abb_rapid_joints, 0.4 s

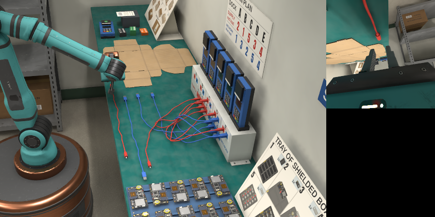R joints 12 -15 133 47 80 -119, 450 83 58, -1 75 -67, -100 -2 0, 27. Base. Camera 305 -1656 1098, 19 80 -57, 98 -21 3
MoveAbsJ [12.0,-14.5,132.7,47.5,80.4,-119.3], vmax, fine, tool0;
g_MoveTo 27.1;
Set_base [0.0,0.0,0.0];

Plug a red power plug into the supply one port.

MoveAbsJ [10.8,-13.2,136.0,49.1,75.9,-121.4], vmax, fine, tool0;
Set_base [-0.1,0.0,0.0];
